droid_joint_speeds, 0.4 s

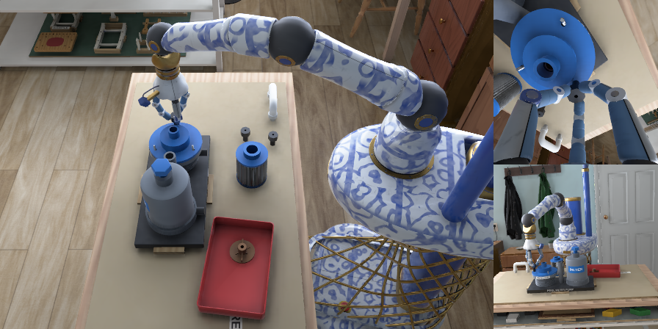R joints -12 57 -29 61 26 68 42, 664 -16 955, 1 0 -100, 55 -84 0, 20, tips 0 -17 145, 18 3 146, -12 14 145. Torso joints 581. Base. Camera 268 817 1874, 14 -60 -78, -97 -23 0

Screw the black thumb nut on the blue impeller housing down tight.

[0.01, 0.01, 0.02, 0.00, -0.02, -0.01, -0.06, 0.82, 0.003, 0.000, 0.002, -0.003, 0.007, 0.001, -0.004, -0.005, -0.001, 0.000, 0.000, 0.000, 0.000]
